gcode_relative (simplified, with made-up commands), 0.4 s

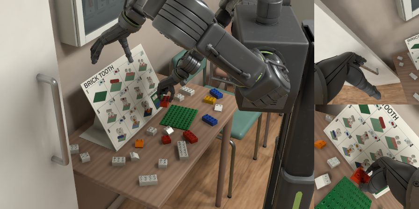R 352 -387 109, 0 0 -100, 98 -18 -1, 16, tips 12 19 104, 12 59 106, 6 37 57, -8 34 51, -18 33 46. L 471 52 518, 0 0 -100, -100 0 0, 81, tips 13 10 103, 18 -89 104, 3 -90 105, -11 -90 102, -24 -88 86. Base. Camera 248 1093 1058, 8 -83 -55, -100 -10 0

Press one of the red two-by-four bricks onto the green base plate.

T1 G91 G1 X-12.1 Y-3.2 Z-46.2 A0.1 B-0.2 C-3.4 S1.3
T2 G91 G1 X0.0 Y0.3 Z-0.5
